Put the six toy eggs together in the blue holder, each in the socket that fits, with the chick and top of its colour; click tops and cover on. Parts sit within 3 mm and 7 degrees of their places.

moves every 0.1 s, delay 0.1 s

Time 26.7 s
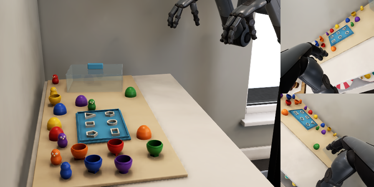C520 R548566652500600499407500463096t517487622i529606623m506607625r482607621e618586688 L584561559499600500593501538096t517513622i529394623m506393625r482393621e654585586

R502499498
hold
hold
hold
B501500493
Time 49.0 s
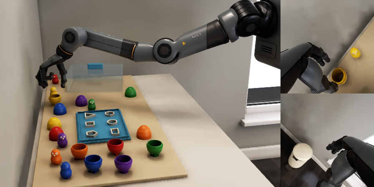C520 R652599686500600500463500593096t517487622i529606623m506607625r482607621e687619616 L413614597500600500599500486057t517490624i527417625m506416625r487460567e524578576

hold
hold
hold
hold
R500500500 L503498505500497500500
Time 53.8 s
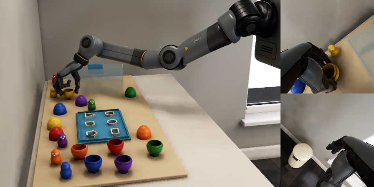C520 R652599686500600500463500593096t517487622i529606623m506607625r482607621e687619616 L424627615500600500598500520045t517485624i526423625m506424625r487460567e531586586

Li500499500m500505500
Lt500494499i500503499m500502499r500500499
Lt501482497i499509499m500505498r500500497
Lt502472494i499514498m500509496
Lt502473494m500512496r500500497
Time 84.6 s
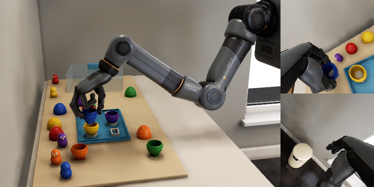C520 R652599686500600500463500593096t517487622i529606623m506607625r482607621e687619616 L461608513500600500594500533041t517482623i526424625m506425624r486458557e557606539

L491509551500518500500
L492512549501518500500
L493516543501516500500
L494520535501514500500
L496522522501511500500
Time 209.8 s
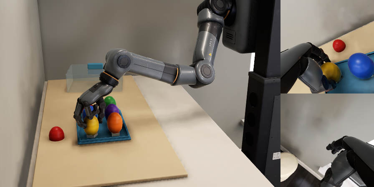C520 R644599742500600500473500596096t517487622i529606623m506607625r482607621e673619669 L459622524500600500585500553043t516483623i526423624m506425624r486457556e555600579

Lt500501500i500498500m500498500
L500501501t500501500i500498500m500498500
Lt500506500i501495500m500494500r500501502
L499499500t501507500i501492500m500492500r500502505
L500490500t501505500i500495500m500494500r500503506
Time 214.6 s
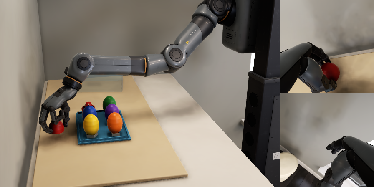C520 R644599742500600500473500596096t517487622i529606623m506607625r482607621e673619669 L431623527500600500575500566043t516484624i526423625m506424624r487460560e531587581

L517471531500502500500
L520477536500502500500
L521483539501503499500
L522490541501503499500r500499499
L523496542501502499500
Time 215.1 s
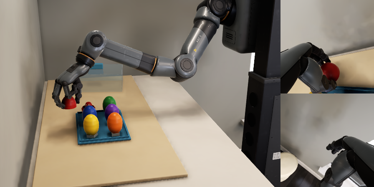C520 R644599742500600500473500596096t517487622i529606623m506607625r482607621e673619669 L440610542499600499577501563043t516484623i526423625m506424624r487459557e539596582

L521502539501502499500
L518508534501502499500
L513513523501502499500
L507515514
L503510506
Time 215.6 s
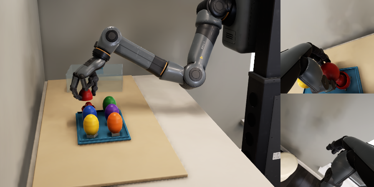C520 R644599742500600500473500596096t517487622i529606623m506607625r482607621e673619669 L451612561499600500580501561043t516484623i526423625m506424624r486458556e549606589

L501504503
hold
L500500500
L500500500
L500505501
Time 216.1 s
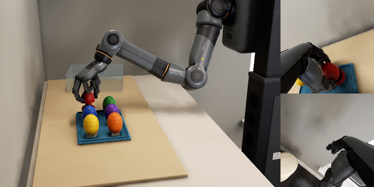C520 R644599742500600500473500596096t517487622i529606623m506607625r482607621e673619669 L452615563500600500580500560043t516484623i526423625m506424624r486458556e551607590

L501511502
L501513501
L500511500
L500508500
L501506500
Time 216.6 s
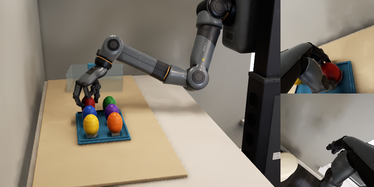C520 R644599742500600500473500596096t517487622i529606623m506607625r482607621e673619669 L452620563500600500580500560043t516484623i526423625m506424624r486458556e552608592

L501505500500500501500
L500504500
hold
hold
hold
L500504500t503474494i499513497m500512496r500500501
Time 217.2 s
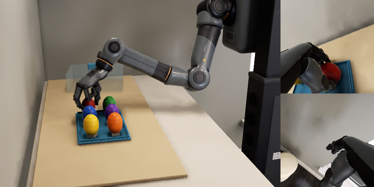C520 R644599742499600500473500596096t517487622i529606623m506607625r482607621e673619669 L452622563499600500580501560043t516484623i526423625m506424624r486458556e553609592

L500507500t504463489i499519496m500517494
L500510500t505462488m500518494
L500513500t505462488i498520496r500499500
L500517500r500499499
L499519500
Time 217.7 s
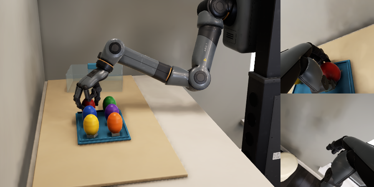C520 R645599742499600500473500596096t517487622i529606623m506607625r482607621e673619669 L452622563498600500580502560042t516482623i526424625m506424624r486457557e554609593

L499518500
hold
hold
L500509500t502480496i499510498m500509498
L500501500t501500500i500500501m500501500
L499500500t500501500i500499500m500499500
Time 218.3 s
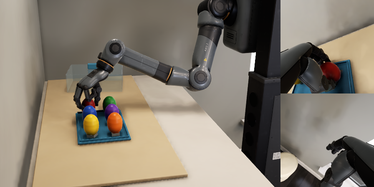C520 R645599742499600500473500596096t517487622i529606623m506607625r482607621e673619669 L452622563498600500580502560042t516482623i526423625m506424624r486457556e554609593

L500500500t500501500i500499500m500499500
Lt500501500i500498500m500498500
Lt500501500i500497500m500498500
Lt500507500i501493500m500492500r500502504
L500499500t501506500r500503506
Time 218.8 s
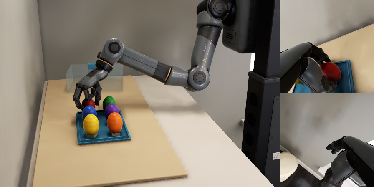C520 R644599742499600500473500596096t517487622i529606623m506607625r482607621e673619669 L452622563499600500580501560048t516486623i526421625m506421624r486457556e553609592

L500490500t501504501i500497500m500495501r500502507
L500480501m500500501r500501506
L499472507t500499500i500501500r500500504
L499467515500499500500r500500503
L498469528500494499500
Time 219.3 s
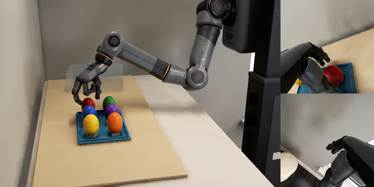C520 R644598742499600500473500596096t517487622i529606623m506607625r482607621e673619669 L452615564499600500580501560059t517491624i527416625m506416625r487460565e551608591

L498474539500488499500e479497511
L497479546500486499500
L497484548499485499500
L497487549499485500500
L497489549500485500500
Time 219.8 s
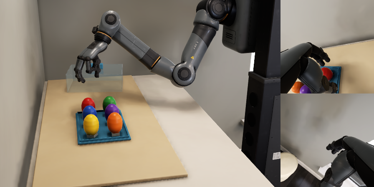C520 R644599742500600500473500596096t517487622i529606623m506607625r482607621e673619669 L451601585500600500566500575057t516490623i527416625m506416625r487460566e540607599

L498492547500486499500e476503558
L498494545500487499500e479504581
L497496548500487499500e485497580
L498497551500486500500e491490572
L498497551499486500500e495486564
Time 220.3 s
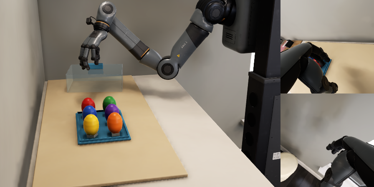C520 R644599742500600500473500596096t517487622i529606623m506607625r482607621e673619669 L450597611500600500543500590057t516490623i527416625m506416625r487460566e528607631

L498498551499485500500e498482558
L498500551500485500500e500479553
L497501551500486500500e501476548
L498502547500487500500e502476542
L498502542500488500500e502475536
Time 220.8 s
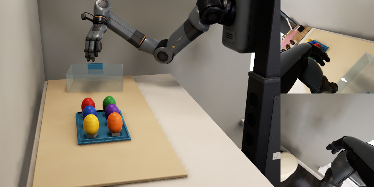C520 R644599742500600500473500596096t517487622i529606623m506607625r482607621e673619669 L449596639500600500515500599057t516490623i527416625m506416625r487460566e528596662

L499502535500490500500e502478527
L499503527500492500500e501482519
L499503515501495500500e501490511
L500501506
L500500501500500500500
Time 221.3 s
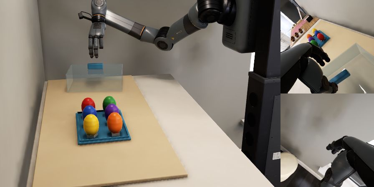C520 R644599742500600500473500596096t517487622i529606623m506607625r482607621e673619669 L448597656500600500498500600057t516490623i527416625m506416625r487460566e529586675

hold
Lt500498500i500501500m500501500
L500504499t500493500i499506500m500507500
L500509499t500488500i499512500m500512500e504501503
L500512499t500488500i499512500m500512500e505500505
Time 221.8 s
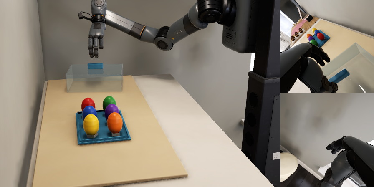C520 R644599742500600500473500596096t517487622i529606623m506607625r482607621e673619669 L448598656500600500498500600054t516488623i527417625m506418625r487460566e529586675

L500512500t501495500i500502500m500503499e505500504
L500517500t500502500i500501500m500501500e506501504
L500522500t500499500i500502500m500502500e508501506
L500521500t501491499i499508499m500506499r500500499e507500506
L500515501t500501500i500502500m500501500r500501500e505500504
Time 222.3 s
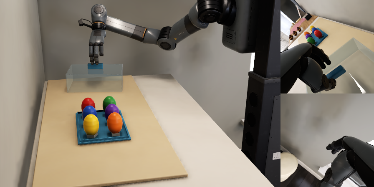C520 R644599742500600500473500596096t517487622i529606623m506607625r482607621e673619669 L448607656500600500498500600037t517480623i526427625m506427625r487460566e532586678

L501508500t500499500i500502500m500501500e503500502
Li500499500r500500501
hold
L500500500
Lt500499500i500501500m500501500
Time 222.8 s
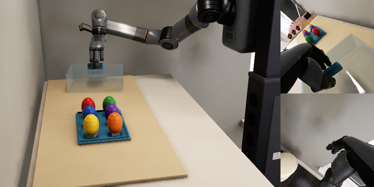C520 R644599742500600500473500596096t517487622i529606623m506607625r482607621e673619668 L448611656500600500498500600030t517477623i526430624m506430625r487460567e534586679

Lt500495500i500504500m500505500
hold
Li500505500m500505500
Lt500496500i500505500m500505500
Lm500505500
Lt500497500i500505500m500505500
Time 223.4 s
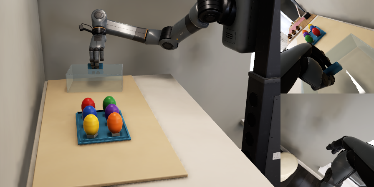C520 R644599742500600500473500596096t517487622i529606623m506607625r482607621e673619668 L448611656500600500498500600017t517471623i525437625m506438625r487460567e534586679

Lt500496500i500505500m500505500
Lt500496500i500505500m500501500
Lt500498500i500501500m500502499
Lt501488497i500505498m500506497r500500498
Lt502479493i499510496m500511495r500500497
Lt503475490i499512495m500513494
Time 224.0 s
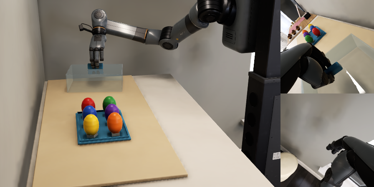C520 R644599742500600500473500596096t517487622i529606623m506607625r482607621e673619668 L448611656500600500498500600011t517468624i525440625m506441625r487460565e534586679

L500499500r500500497
L500497500t503475490i499514495m500514494r500500497e500496504
L500489499e499490508
L501481498r500500497e499486510
L502473490500501500500e499485510
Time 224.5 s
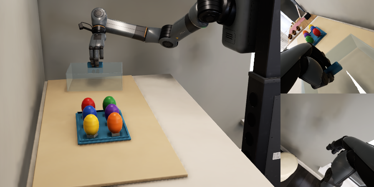C520 R644599742500600500473500596096t517487622i529606623m506607625r482607621e673619669 L448608656500600500498500600010t517468623i525441625m506441625r487460562e534585681

L503469480500503500500e498490506
L505470469500508500500r500499497e499499500
L506473461500514500500e501506497
L507478456500517500500
L507481454500518500500
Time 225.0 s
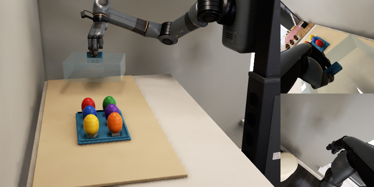C520 R644599742500600500473500596096t517487622i529606623m506607625r482607621e673619669 L451594640500600500514500599010t517468623i525441625m506441625r487459558e533581683

L507484453500518500500r500499499
L508487452499518500500
L508489452499518500500
L508490451500518500500
L508492451500518500500
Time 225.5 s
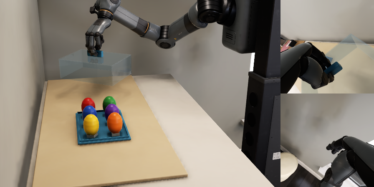C520 R644599742500600500473500596096t517487622i529606623m506607625r482607621e672619669 L455586611500600500550500587010t517468623i525441625m506441625r486458557e528585676

L508493451499518500500
L509494450499518500500
L509496451500518500500
L508497451500518500500
L508498450500518500500
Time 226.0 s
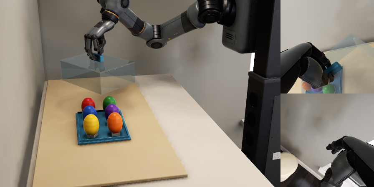C520 R644599742499600500473500596096t517487622i529606623m506607625r482607621e672619669 L459584587500600500574500567010t517468623i525441625m506441625r486458557e517582666

L509499450500518500500
L509500451500518500500
L508501451499518500500
L508503451499518500500
L508509455500517500500
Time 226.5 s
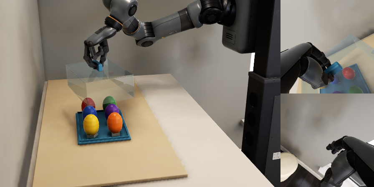C520 R644599742499600500473500596096t517487622i529606623m506607625r482607621e672619669 L463585559500600500593500538010t517468623i525441625m506441625r486458557e505575644

L507517460500515500500
L505527475500510501500
L502536491499504501500
L500536500e508520504
L500528502e508519503
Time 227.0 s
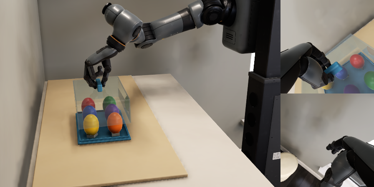C520 R644598742499600500473500596096t517487622i529606623m506607625r482607621e672619669 L465599545500600500598500519010t517468623i525441625m506441625r486458557e502573627

L501516500
hold
hold
hold
hold
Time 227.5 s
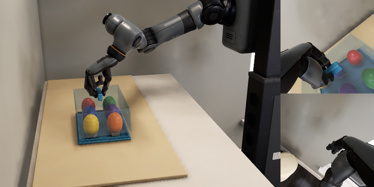C520 R644598742500600500473500596096t517487622i529606623m506607625r482607621e673619669 L465605545500600500598500519010t517468623i525441625m506441625r486458557e505578628

hold
L497501500500501499500
L494503500500503499500
L495504500500502499500
L498505500
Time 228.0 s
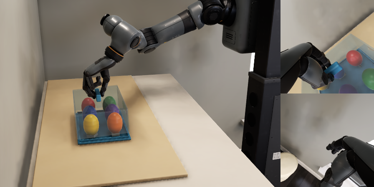C520 R644599742500600500473500596096t517487622i529606623m506607625r482607621e673619669 L463606545501600500599499517010t517468623i525441625m506441625r486458557e505578628

L500505500500500499500
L502503500
L504501501
L505500501500500501500
L505501501500500502500
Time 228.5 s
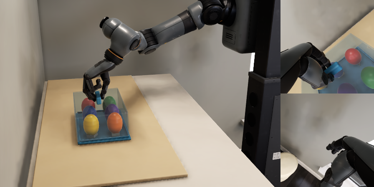C520 R644599742500600500473500596096t517487622i529606623m506607625r482607621e673619669 L464608545502600500599498517010t517468623i525441625m506442625r486458557e505579628

L505502501500500503500
L504503501499500503500
L503504501499500502500
L501503501500500501500
hold
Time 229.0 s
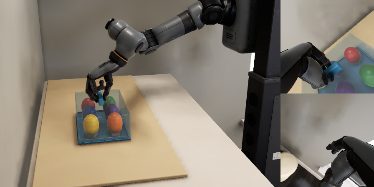C520 R644599742499600500473500596096t517487622i529606623m506607625r482607621e673619669 L466609545497600498599503517010t517467623i525441625m506441625r486458557e506580630

hold
L500505501t505468486i499518493m500517491r500499500
L500508501t505466484i498519492m500518490
L500511501
L499513501t505466484
L499515501
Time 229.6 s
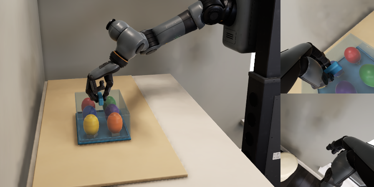C520 R644599742499600500473500596096t517487622i529606623m506607625r482607621e673619669 L466610545496600498598504517009t517467623i525441625m506441625r486457557e506581630

L499515501
hold
hold
L499507501t503473489i499514494m500514493
L499501501t501491497i500505498m500505498
L499500501t500501500i500499500m500499500
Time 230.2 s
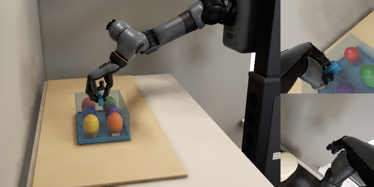C520 R644599742499600500473500596096t517487622i529606623m506607625r482607621e673619669 L465610545497600498598504517010t517467623i525441625m506441625r486457557e506581629

L500500501t500501500
Lt500501500i500498500m500498500
Lt500501500i500498500m500498500
Lt500505500i501494500m500494500r500501501
L500498501t500511500i501488500m500488500r500501505
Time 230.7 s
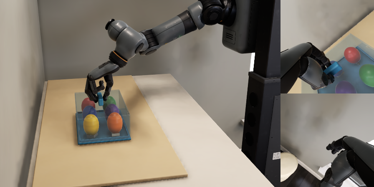C520 R644598742500600500473500596096t517487622i529606623m506607625r482607621e672619669 L465610545497600499599503517015t517470623i525438625m506439625r486457557e506581629

L500489500t500513500i501487500m500486500
L500478500t500509500r500501505
L503468501501500499500t500504500m500495500r500501505
L506462504501500497500
L512462509r500501504
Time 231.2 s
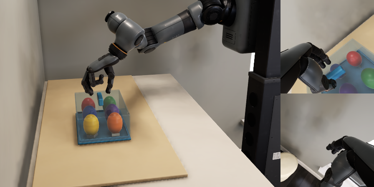C520 R644599742500600500473500596096t517487622i529606623m506607625r482607621e673619669 L466601546498600499599502517042t516482623i526424625m506424625r487459563e504578628

L517466513
L519480515
L518493514
L511499509
L503500503501500499500
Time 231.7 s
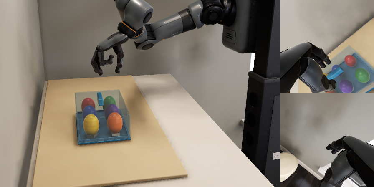C520 R644599742500600500473500596096t517487622i529606623m506607625r482607621e673619669 L475587553499600499599501517042t516483623i526424625m506424625r487460567e504576632

hold
hold
hold
hold
hold
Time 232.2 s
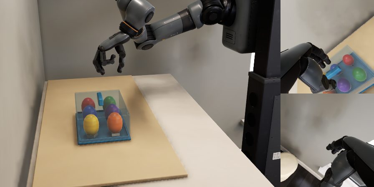C520 R644599742500600500473500596096t517487622i529606623m506607625r482607621e673619669 L475587553500600500599500517042t516483623i526424625m506424625r487460567e503576631

hold
hold
hold
hold
hold
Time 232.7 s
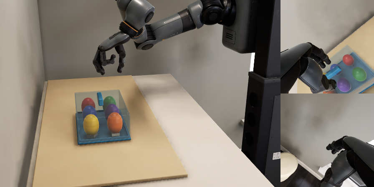C520 R644599742500600500473500596096t517487622i529606623m506607625r482607621e673619669 L475587553500600500599500517042t516483623i526424625m506424625r487460567e503576631

done
